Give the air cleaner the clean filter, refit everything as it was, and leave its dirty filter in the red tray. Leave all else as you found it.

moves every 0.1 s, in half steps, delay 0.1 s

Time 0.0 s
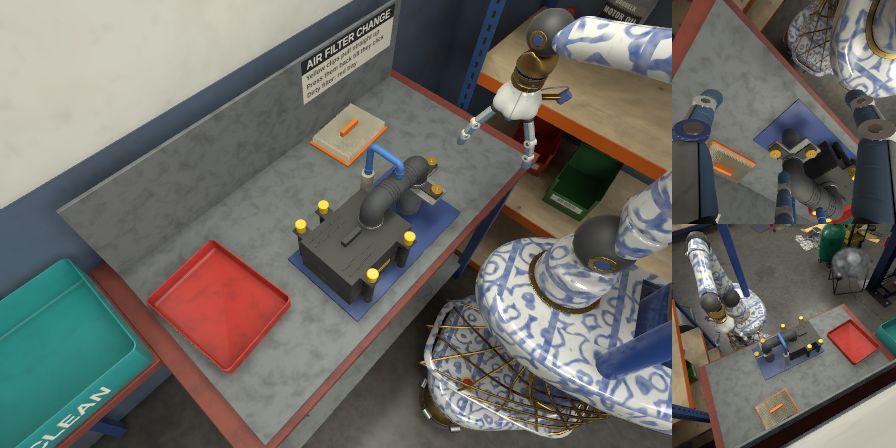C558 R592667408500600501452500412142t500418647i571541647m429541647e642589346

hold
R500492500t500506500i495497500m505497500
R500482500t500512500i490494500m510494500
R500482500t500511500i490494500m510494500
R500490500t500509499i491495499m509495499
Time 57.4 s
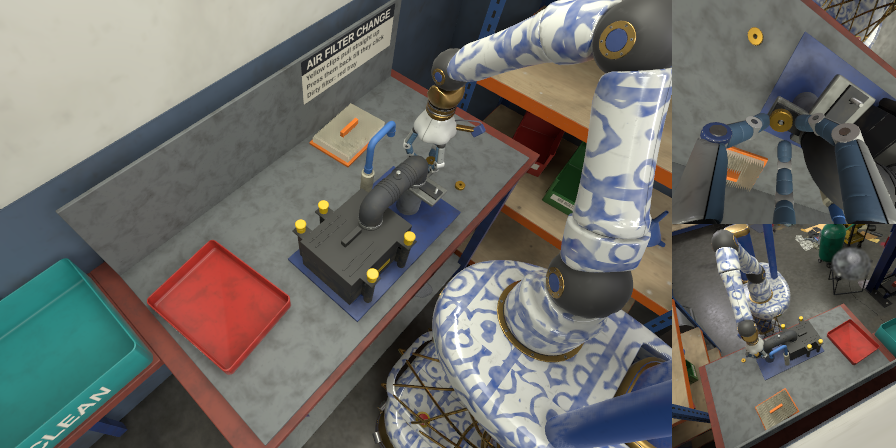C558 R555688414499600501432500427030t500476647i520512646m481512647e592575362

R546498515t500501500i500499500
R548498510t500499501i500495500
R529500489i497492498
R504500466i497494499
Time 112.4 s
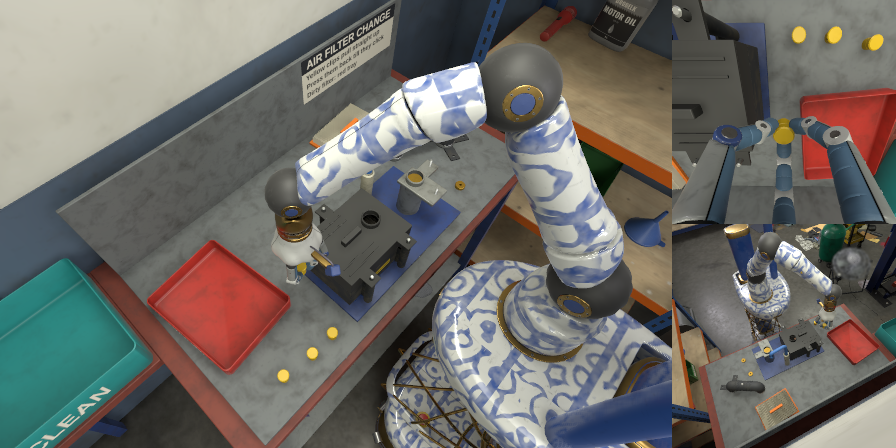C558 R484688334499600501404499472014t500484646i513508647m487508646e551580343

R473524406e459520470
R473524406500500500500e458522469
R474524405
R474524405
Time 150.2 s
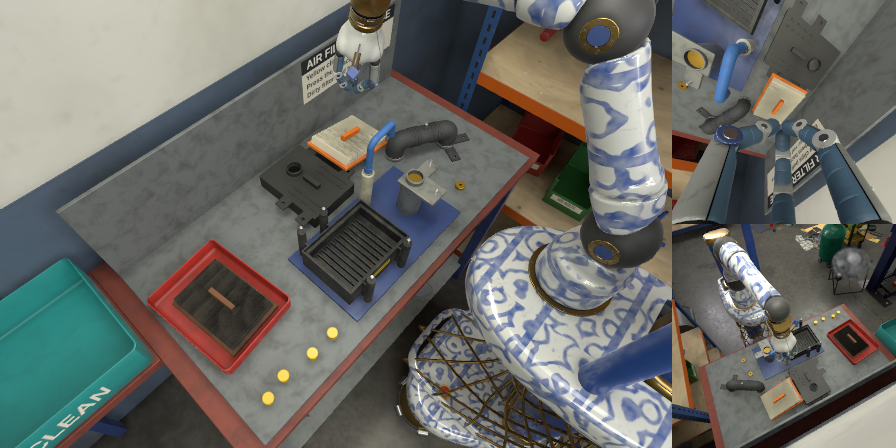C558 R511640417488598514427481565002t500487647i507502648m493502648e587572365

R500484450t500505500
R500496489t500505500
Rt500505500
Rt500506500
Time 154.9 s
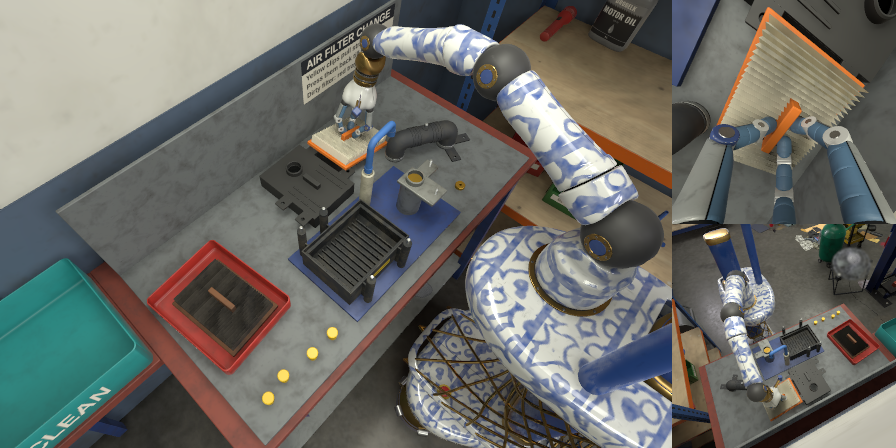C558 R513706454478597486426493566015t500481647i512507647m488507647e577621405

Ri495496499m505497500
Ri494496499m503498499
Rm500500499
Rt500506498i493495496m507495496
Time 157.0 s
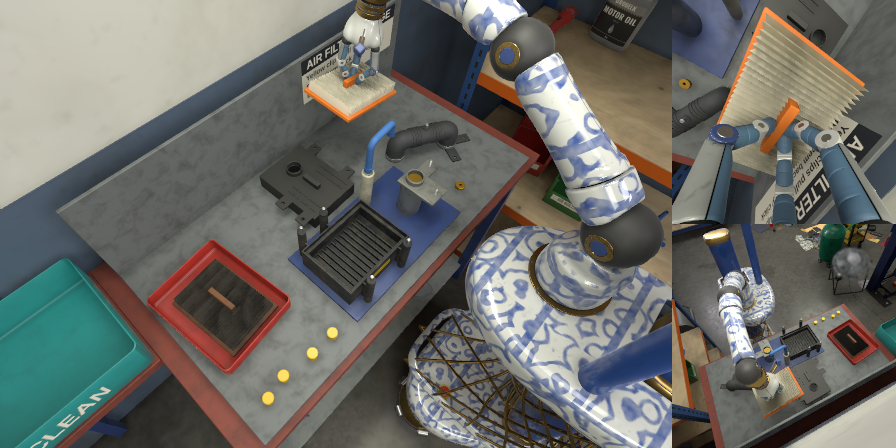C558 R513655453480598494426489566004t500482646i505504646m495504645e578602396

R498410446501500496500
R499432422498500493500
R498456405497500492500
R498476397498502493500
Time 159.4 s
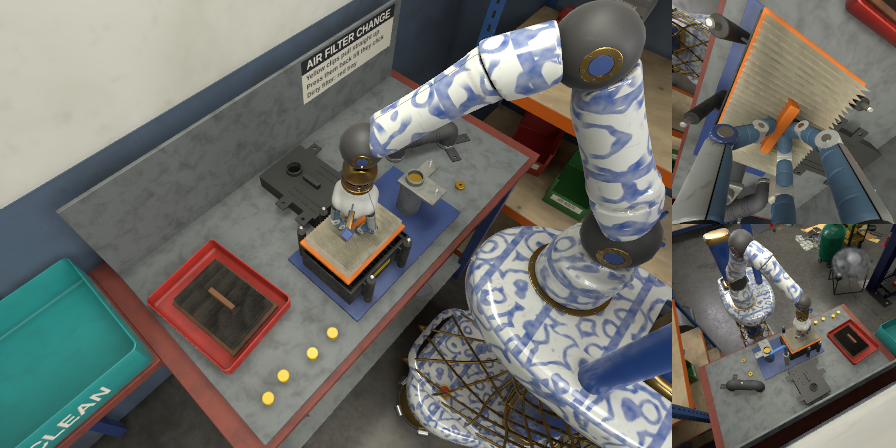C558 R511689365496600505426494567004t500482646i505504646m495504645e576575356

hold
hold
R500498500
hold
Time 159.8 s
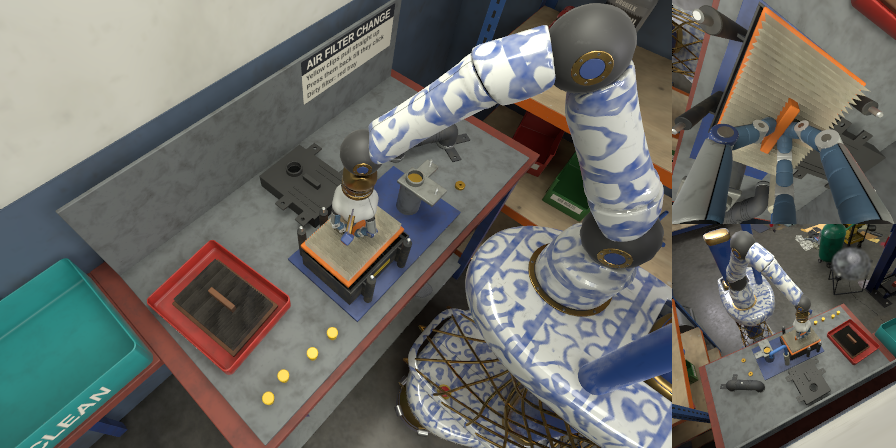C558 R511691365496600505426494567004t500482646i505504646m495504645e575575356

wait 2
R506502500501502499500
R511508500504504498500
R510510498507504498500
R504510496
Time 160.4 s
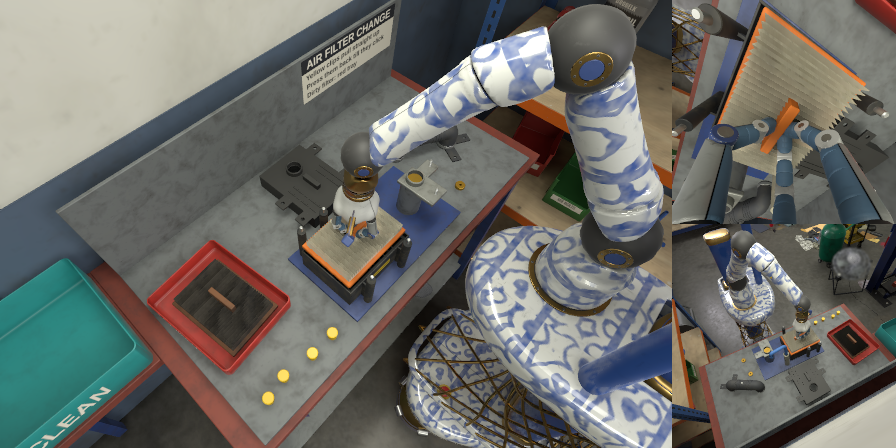C558 R513692365497600507427493568004t500482646i505504646m495504645e575575355

R500506494503500500500
R500502492
R501500490
R501500493
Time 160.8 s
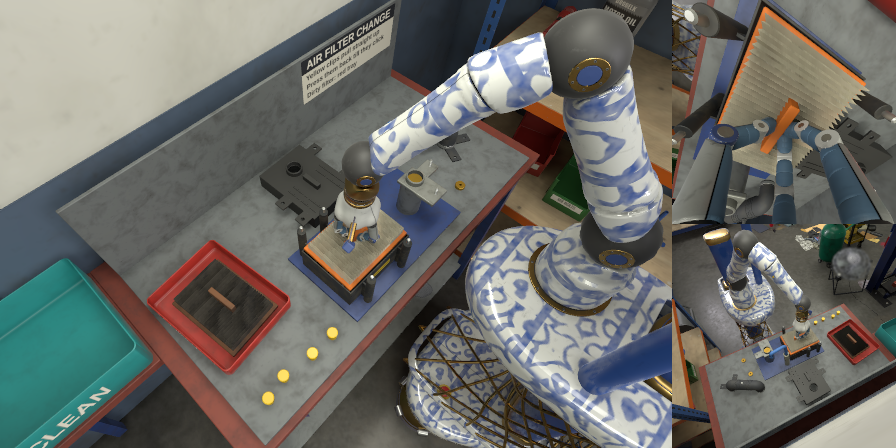C558 R513693364497600509427492568004t500482646i505504646m495504645e574576354

R500502497496500499500
R499506501493500499500
R499510504490500499500
R500512506490500499500
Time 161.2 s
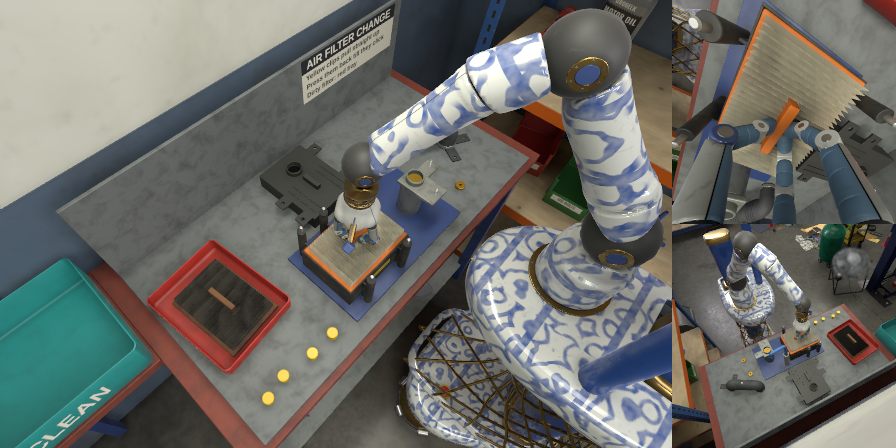C558 R513695364498600506427495568004t500482646i505504646m495504645e573577356

R500512506
R499510504
hold
R501502501
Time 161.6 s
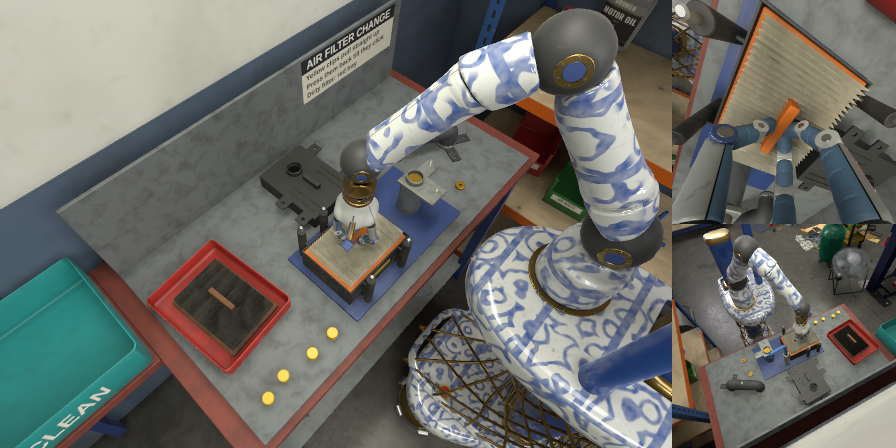C558 R513697365498600502427497568004t500482646i505504646m495504645e572578358

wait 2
Rt500513494i484490489m516490489
Rt500501500i499500500m501500500
Rt500499500i501500500m499500500
Rt500499500i501501500m499501500
Rt500498499i501500499m499500499
Rt500498499i502501499m498501499
Rt500490500i511506500m489506500
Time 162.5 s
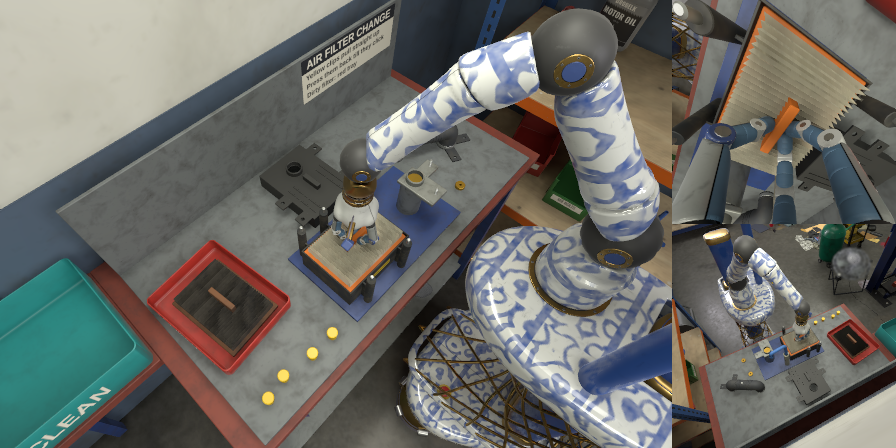C558 R513697365498600502427497568010t500479645i507506646m493506645e572578358

Rt500485501i517509501m485508501
R501502499t500484501i519509500
Rt500487501i516507500
Rt500490501i512505500m496501500
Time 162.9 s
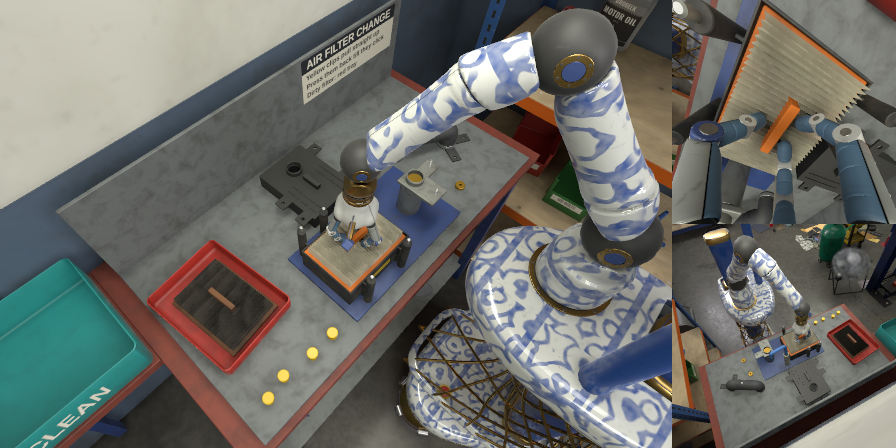C558 R513697365498600502427497568042t500466645i524514646m479513646e572578358

Rt500500502i502501501
Rt500507501i498499501
Rt500508501i497499501
Rt500504500i496498500
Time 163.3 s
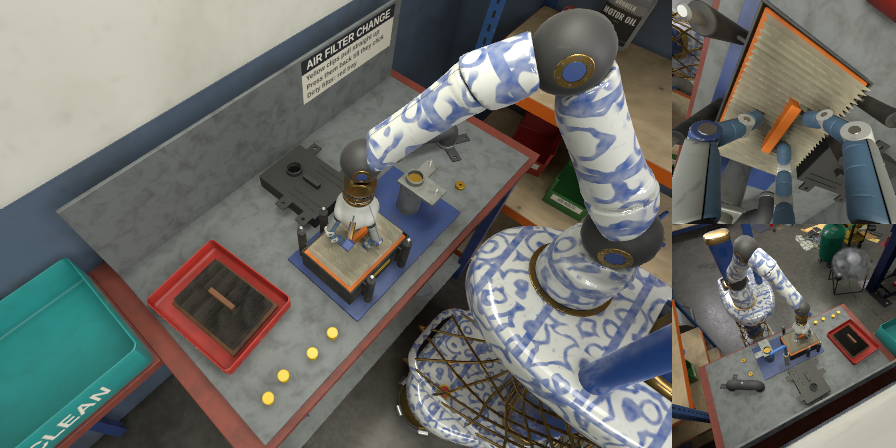C558 R513697364499600502427498568043t500468647i527515647m477513646e572578358

Rt500505500
Rt500510497i486492495m513493495
Rt500520492i476486487m524486487
Rt500525488i470483481m529483481
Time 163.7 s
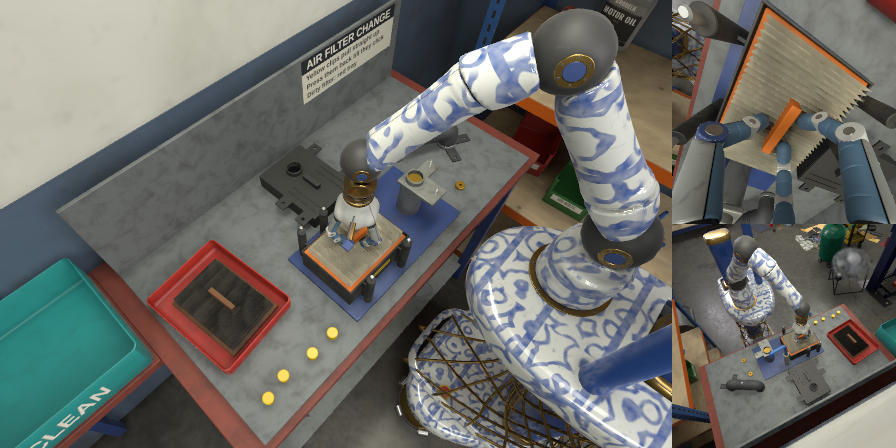C558 R513697365499600502427498568019t500479644i515508642m487507642e572578358

Rt500494503i509505504m489506504
R500488500t500489505i519510509m479510509
R500468500t500488505i523511510m476512509
R499456504500492500500t500493502i512506504m488506504
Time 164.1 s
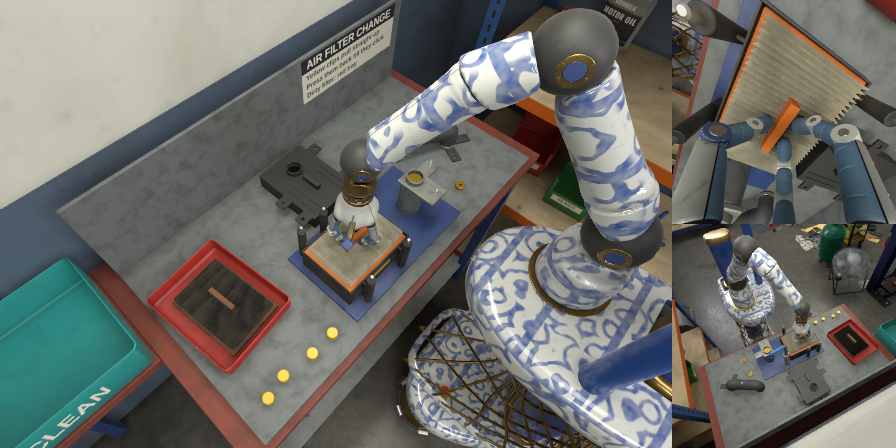C558 R513694365498600502427497568038t500472647i523513646m477513646e574577358

R496450510500478500500t500499500i502501500m498501500
R489456520499470499500m503499499
R483468530499470499500t500502499e507504525
R480482533499468499500m502499500
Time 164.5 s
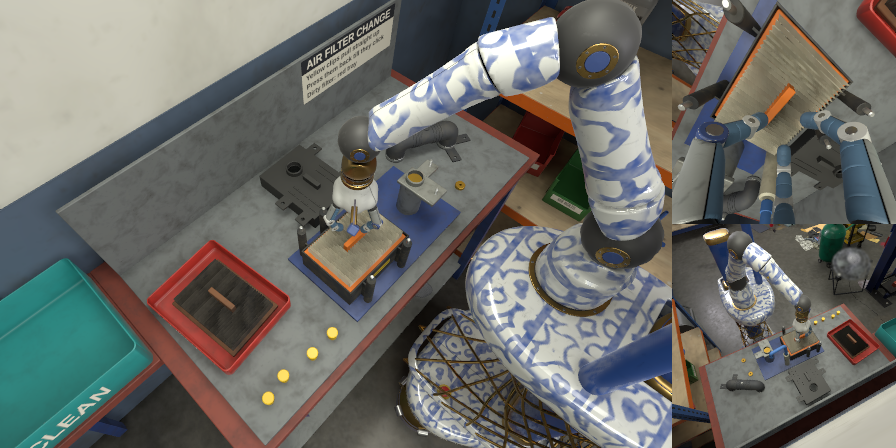C558 R511685369498600502415498553042t500471647i525515647m475515647e577575360

R481490535500466500500i499499500
R481496535500464500500
R479498538500464500500
R476500540500464500500
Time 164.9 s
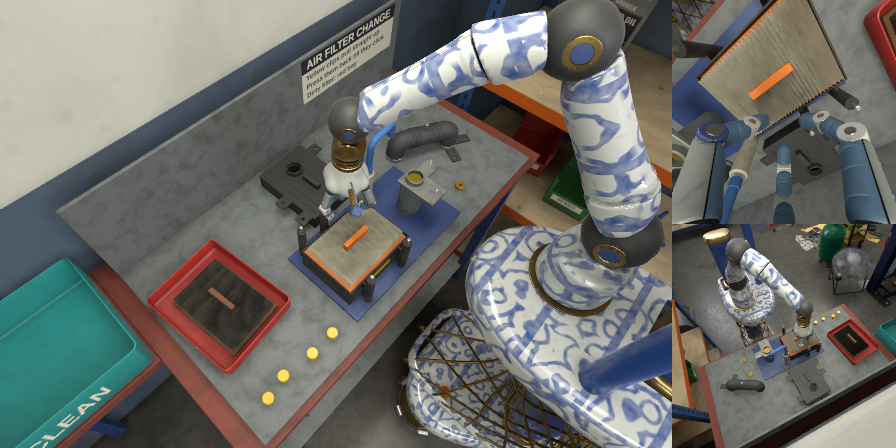C558 R506684376498600501404498528040t500472646i525514647m476514647e576579366

R475502545500464500500
R473504549500464500500
R474506552501464499500
R472508551501464499500
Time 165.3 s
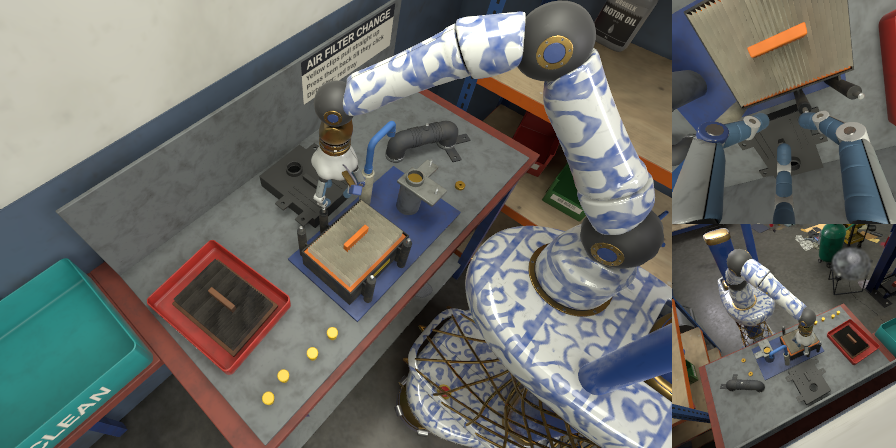C558 R500684387498600501400498501040t500472646i524514647m476514647e572585373

R471508552500464500500
R471508552500464500500
R472508548500464500500
R476510543500464500500
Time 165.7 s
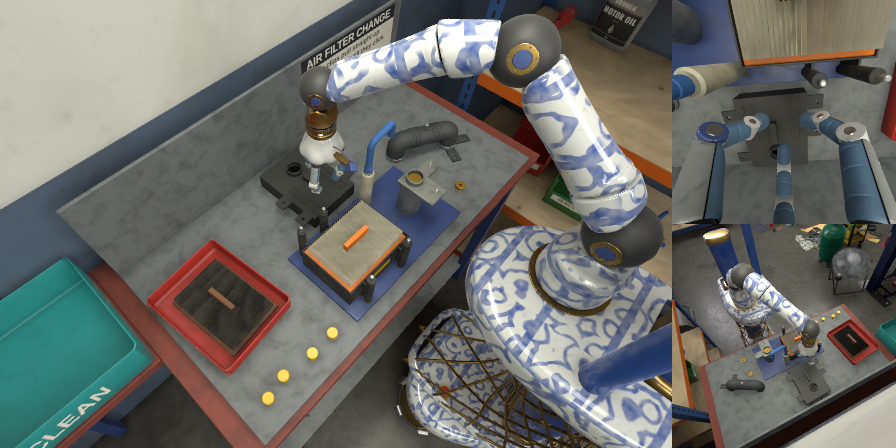C558 R494686398499600500404499473040t500472646i524514647m476514647e568594380

R479510540500464500500
R480512536500464500500
R481514532500464500500
R481518532501466501500
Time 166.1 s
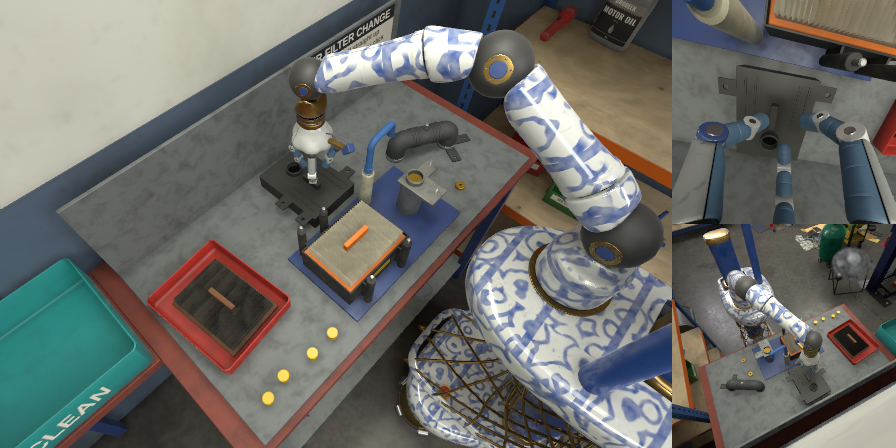C558 R489689407499600500415499447040t500472646i524514647m476514647e564603385

R481526532500470500500
R483534528500470500500
R488540519500472500500
R495530509501480501500
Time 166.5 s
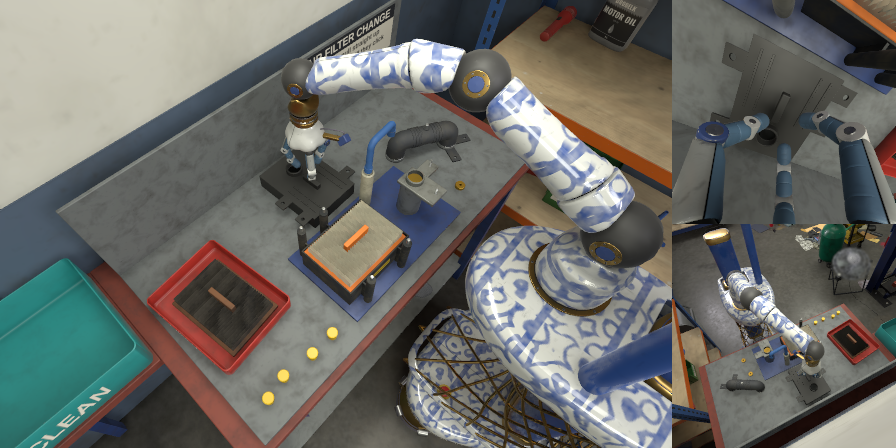C558 R485696412499600499429499430040t500472646i524514647m476514647e560613387

R499514504
hold
R500500500500500500500
hold
hold
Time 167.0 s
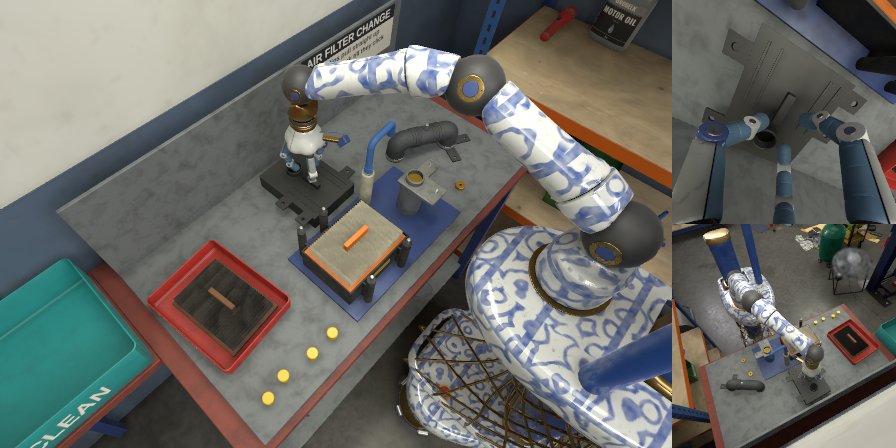C558 R485698413499600500432499427040t500472646i524514647m476514647e560614388

hold
R501512501
R501526501
R500534500
R499536499500498500500
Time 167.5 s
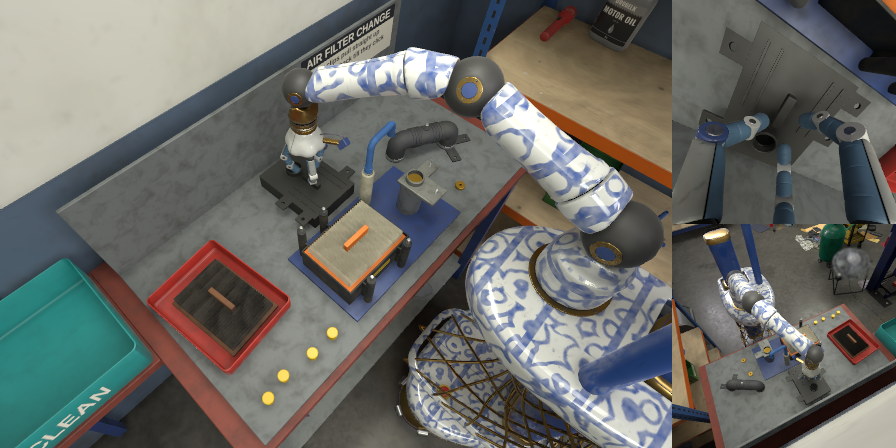C558 R485702413499600500432499427040t500472646i524514647m476514647e559616388

R500532500
R499526501
R500514500
hold
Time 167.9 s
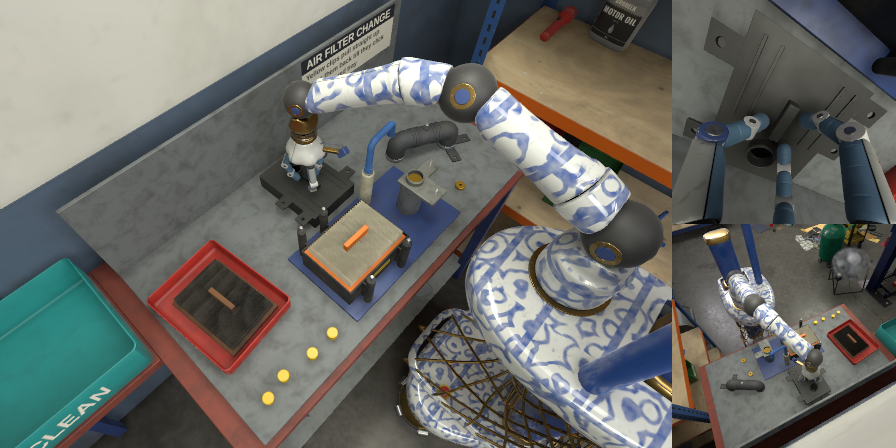C558 R485708413499600499432499426040t500472646i524514647m476514647e558619388

R501500501
Rt500502500i497499500m503498500
Rt500504500i496498500m505497500
Rt500504500i496498500
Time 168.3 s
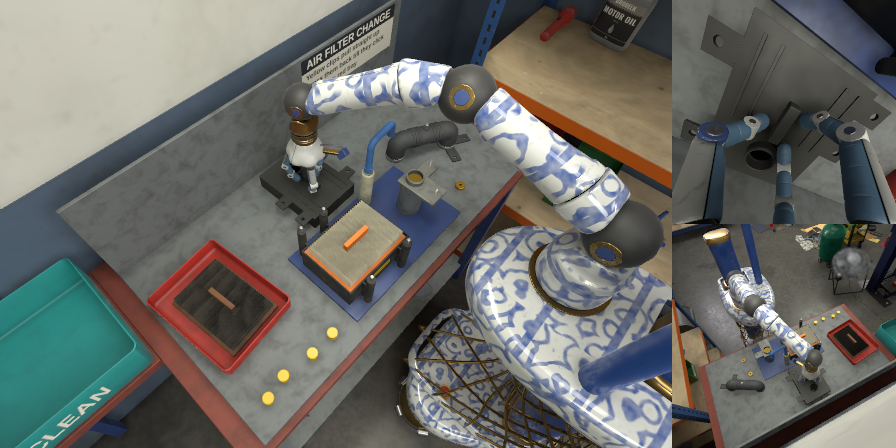C558 R485708413499600499432499426037t500473646i523513647m477513647e558619389

Rt500504500i496498500m505497500
Rt500504500i496498500m505497500
Rt500504500i496498500m505497500
Rt500504500i496497500m505497500
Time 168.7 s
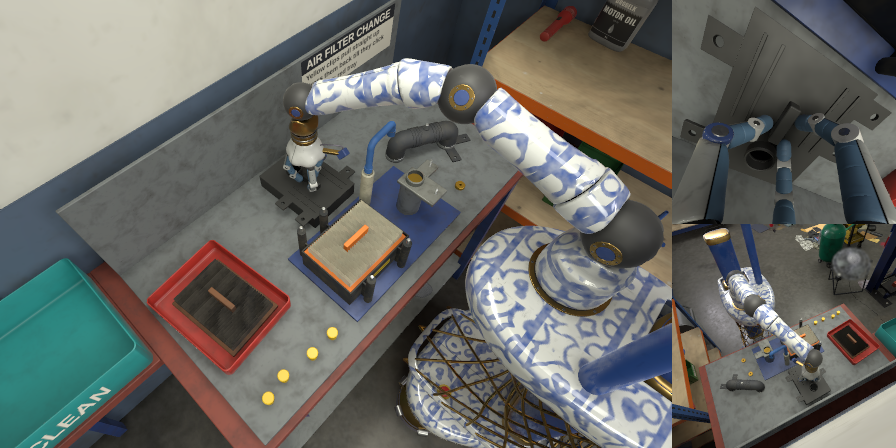C558 R485708413499600499432499426026t500478646i519511647m483510647e558619389

Rt500504500i496497500m505497500
Rt500504500i496497500m501499499
Rt500499500i495497500
Rt500499500i495497500
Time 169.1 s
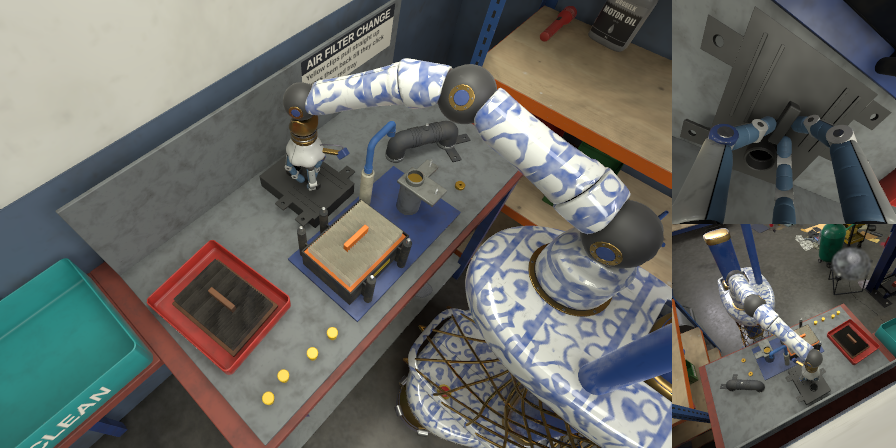C558 R485708413499600499433499426019t500481647i515509647m486509647e558619389

Ri494496499
R500500500i494496499
Ri494496499
Ri494496499
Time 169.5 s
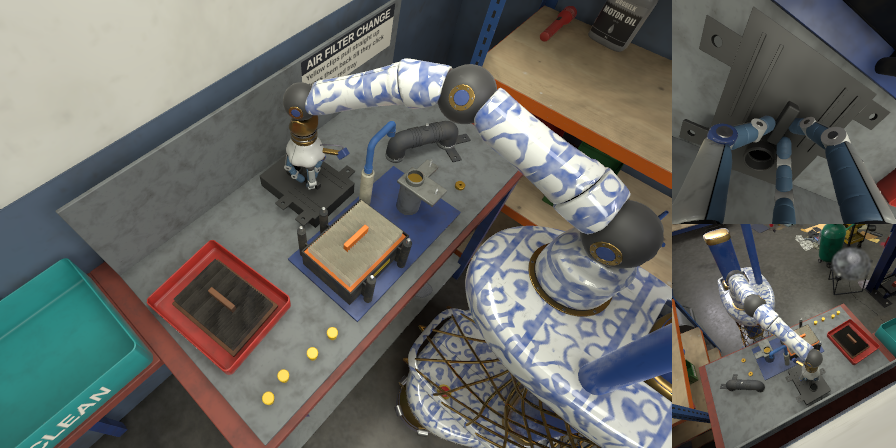C558 R485708413499600499432499426017t500480647i511507648m485508646e558619389

Ri493495499
Rt500505498i493495496m505497498
Rt500514493i483489487m515491491
Rt500522488i475483477m524486483
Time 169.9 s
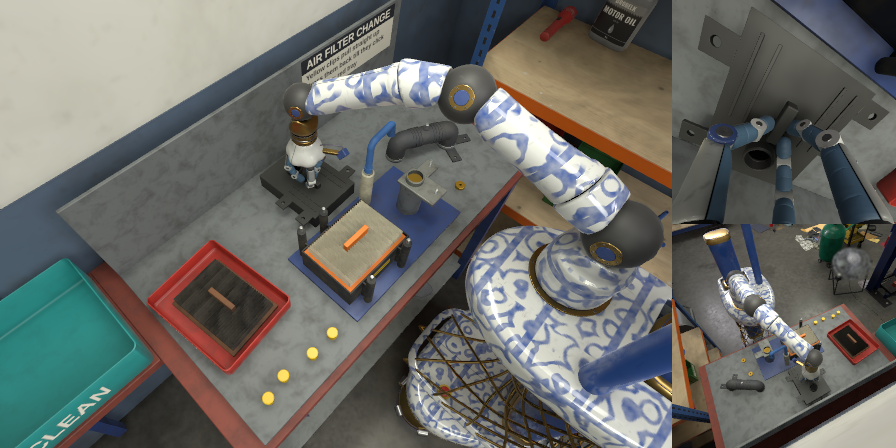C558 R485708413499600499432499426013t500480647i507506648m487507646e558619389

Rt500524487i475482477m523486483
Ri478483479m520487485
Ri478483480m519487486
Ri479482480m520487484
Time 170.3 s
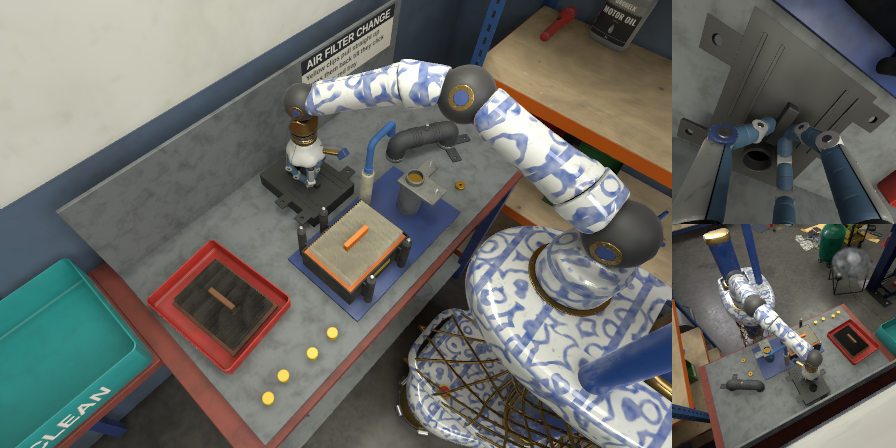C558 R485709413499600500433499426007t500482646i503506645m492506643e558619389

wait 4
R500496500
Rt500523487i480482481
hold
hold
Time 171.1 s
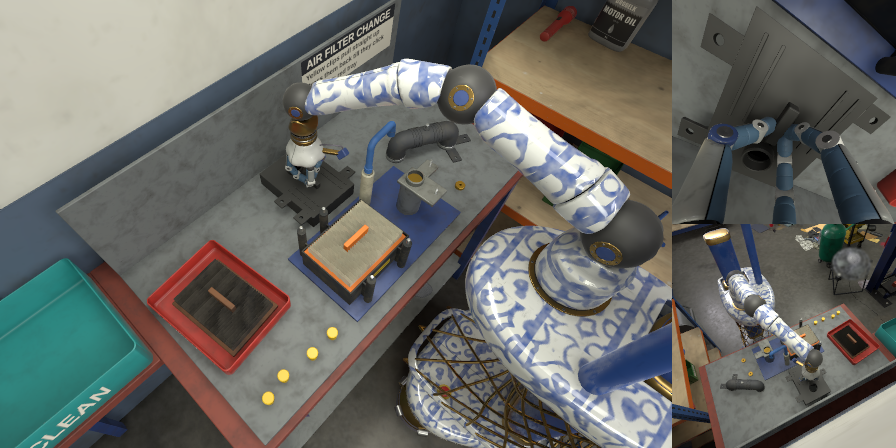C558 R485708413499600499432499426007t500482646i503506645m492506643e558619389

R500478500500502500500
R500454500500504500500
R501428499500514500500
R501412499500524500500i481481482e512464492
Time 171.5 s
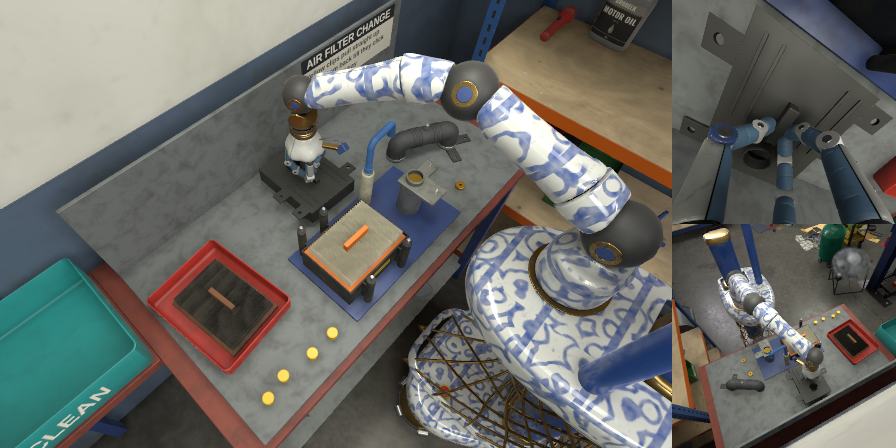C558 R485700413499600499429499430007t500482646i503506645m492506643e559615387

R500400500500530500500
R499396499500532500500
R492400479500534500500
R486414459500534500500
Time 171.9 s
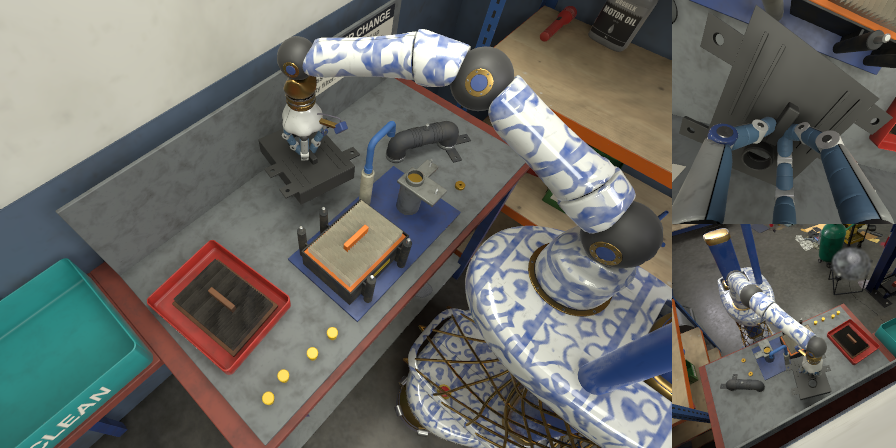C558 R484678411499600499414499449007t500482646i503506645m493506643e561607384

R476438434500534500500
R470460415500534500500
R467472406500532500500
R467472404500532500500
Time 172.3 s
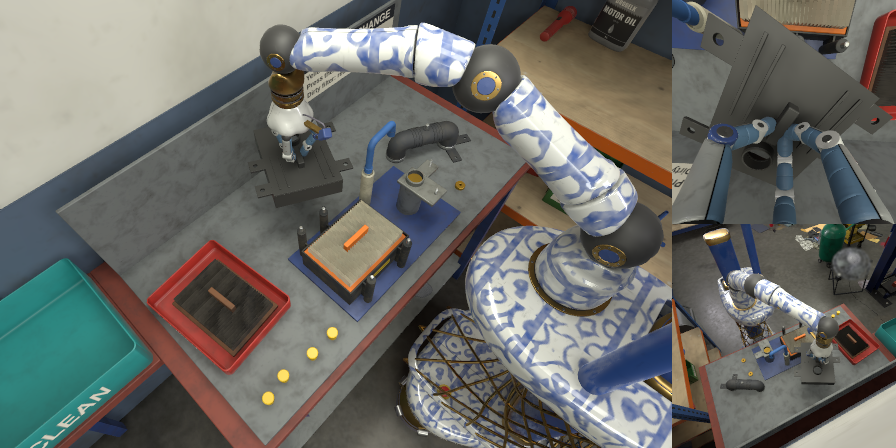C558 R478668394499600499404499472007t500482646i503506645m493506643e558602374

R471472405500532500500t500524486i482480482
R481472409499532499500
R517470426499534499500
R555468444500536500500
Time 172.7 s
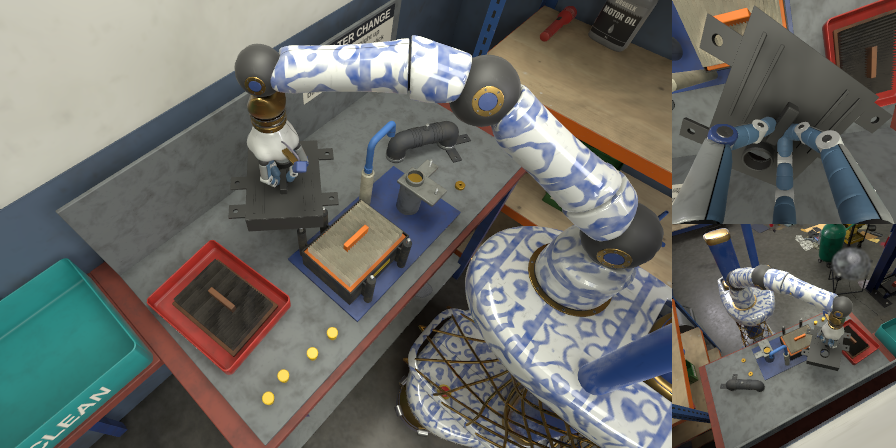C558 R476662375500600499400500497007t500482646i503505645m493506643e557596365

R583468460500534500500
R595470468497532500500e587418488
R598472474497532500500e590426483
R598474474499532499500e587434471
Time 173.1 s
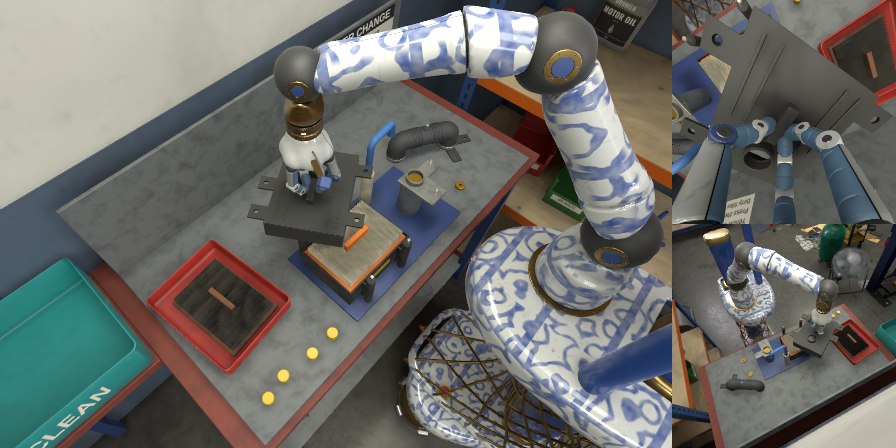C558 R495657367499600499403499523007t500482646i503505645m493506643e575577361

R590490474499534499500i483479483
R573514480499534499500
R545552490498534496500
R520582496498532496500
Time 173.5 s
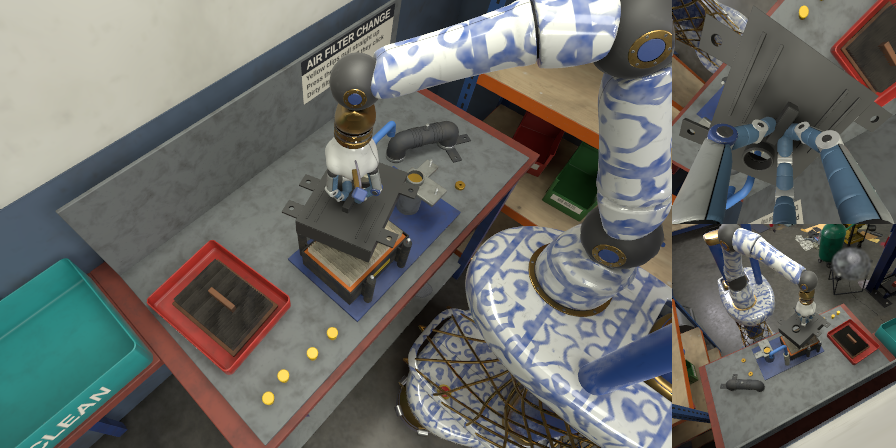C558 R511661362499600499412500547007t500482646i504505645m493506643e587569356

R503596500499532499500
R500590500500528500500
R501570501500522500500
R501548501500516500500
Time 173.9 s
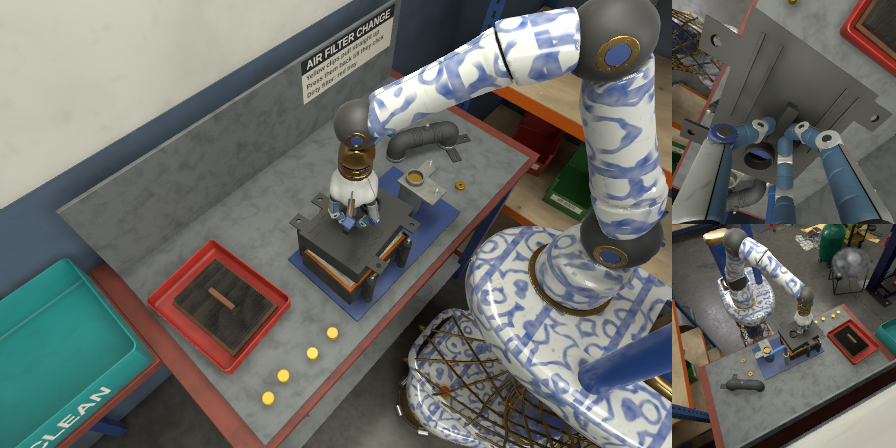C558 R511680362500600498424501565006t500482646i504505645m493506643e580574359

R503522500
R500506500
R500498500
hold
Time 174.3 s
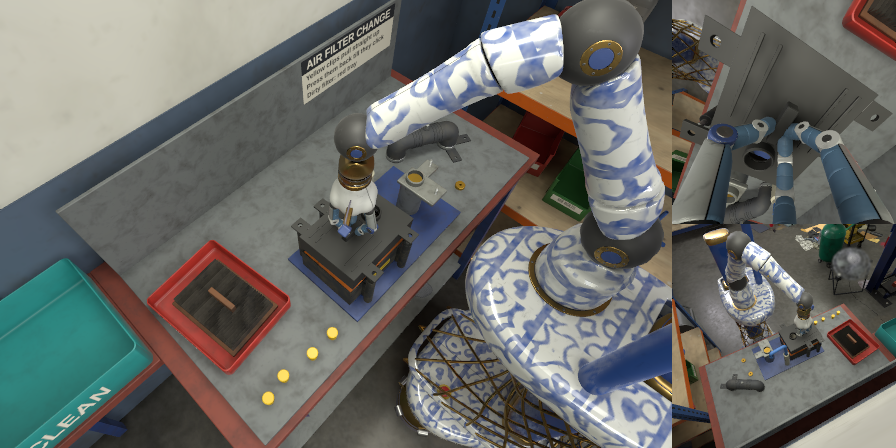C558 R511684362500600498426501567006t500482646i504505645m493506643e578575359

hold
hold
R500504500501504499500
R500508503503506497500t499525486i484479484m519487485
R500510503503504497500
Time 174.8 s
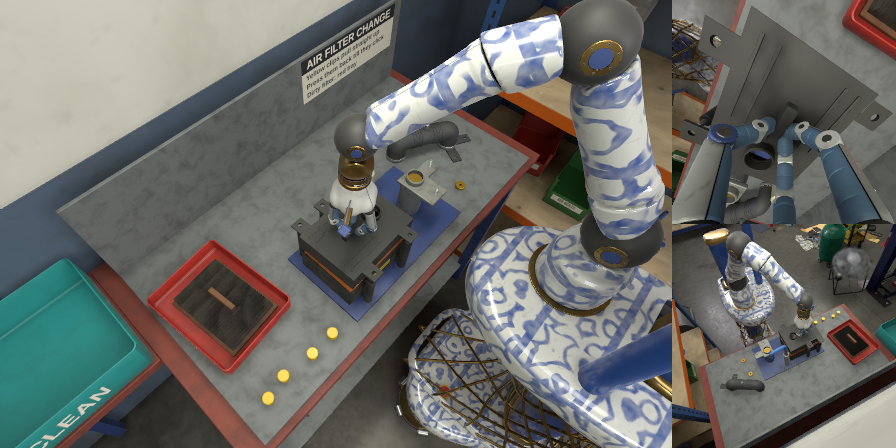C558 R511684362500600498427501568006t500482646i504505645m493506643e577575359

R501508501
R500508500
R500510500
hold
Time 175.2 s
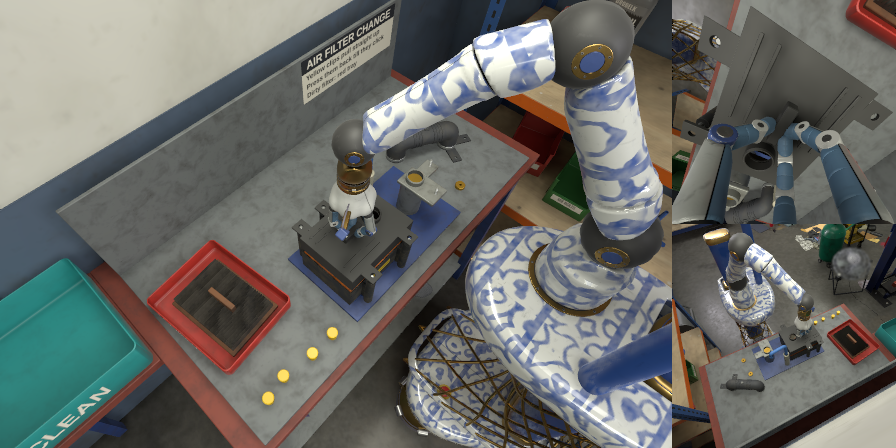C558 R511687363501600499428501569006t500482646i504505646m493506643e576576359

hold
hold
R500504500
R500510500
